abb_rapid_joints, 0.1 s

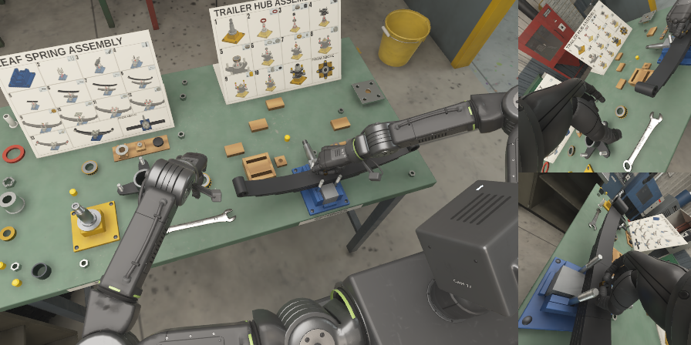R joints 105 36 -125 115 76 -22 14, 458 -29 85, 8 3 -100, 31 95 5, 3, tips 13 27 91, 16 49 92, 5 37 60, -8 35 53, -18 34 48. L joints 117 85 -105 122 90 -62 14, 452 309 233, 0 0 -100, -90 43 0, 38, tips 13 -5 104, 12 -74 105, 6 -37 62, -8 -34 55, -18 -33 50. Torso joints 706. Base. Camera 46 322 988, 45 -17 -88, -30 -95 3
T_ROB_R: MoveAbsJ [104.9,35.7,-125.2,114.7,75.8,-21.9,13.8], vmax, fine, tool0;
T_ROB_R: g_MoveTo 3.1;
T_ROB_R: Set_thumb [13.3,27.5,90.7];
T_ROB_R: Set_index [15.9,48.9,91.6];
T_ROB_R: Set_middle [5.2,37.4,59.7];
T_ROB_R: Set_ring [-8.5,35.1,53.2];
T_ROB_R: Set_little [-18.0,33.6,47.5];
T_ROB_L: MoveAbsJ [116.9,85.0,-105.3,122.2,89.9,-62.3,13.6], vmax, fine, tool0;
T_ROB_L: g_MoveTo 37.8;
T_ROB_L: Set_thumb [12.9,-4.8,104.1];
T_ROB_L: Set_index [12.3,-73.8,104.8];
T_ROB_L: Set_middle [5.6,-36.5,62.0];
T_ROB_L: Set_ring [-8.0,-33.6,55.1];
T_ROB_L: Set_little [-18.3,-33.2,49.6];
Set_torso [705.7];
Set_base [0.0,0.0,0.0];

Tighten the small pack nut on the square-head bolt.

T_ROB_R: MoveAbsJ [104.9,35.7,-125.1,114.7,75.7,-21.9,13.9], vmax, fine, tool0;
T_ROB_R: g_MoveTo 0.0;
T_ROB_R: Set_thumb [15.3,26.5,90.7];
T_ROB_R: Set_index [14.9,49.9,91.6];
T_ROB_R: Set_middle [5.2,37.4,58.9];
T_ROB_R: Set_ring [-8.5,35.1,53.4];
T_ROB_R: Set_little [-17.4,33.6,46.6];
T_ROB_L: g_MoveTo 37.6;
T_ROB_L: Set_thumb [13.3,-4.4,104.1];
T_ROB_L: Set_index [12.8,-74.6,104.6];
T_ROB_L: Set_middle [5.6,-36.4,61.3];
T_ROB_L: Set_ring [-8.1,-33.6,54.4];
T_ROB_L: Set_little [-18.2,-33.2,49.7];
Set_base [-0.1,0.0,0.0];
